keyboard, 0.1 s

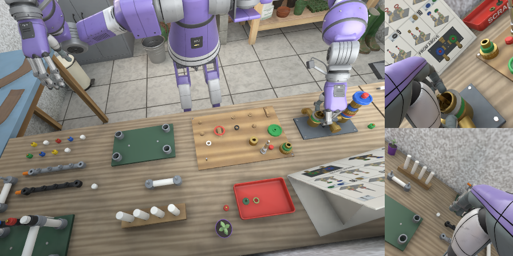R -425 347 442, 0 100 0, 14 0 -99, 96, tips 15 -12 123, 21 106 124, 4 106 125, -13 107 122. L 417 603 396, 0 100 -3, 5 3 100, 24, tips 16 -20 108, 16 -74 107, 6 -44 71, -10 -40 62. Base. Camera 663, -8 85 52, 100 9 0

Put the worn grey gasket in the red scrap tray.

L> r1 i1 x16 ring 0 0 -1
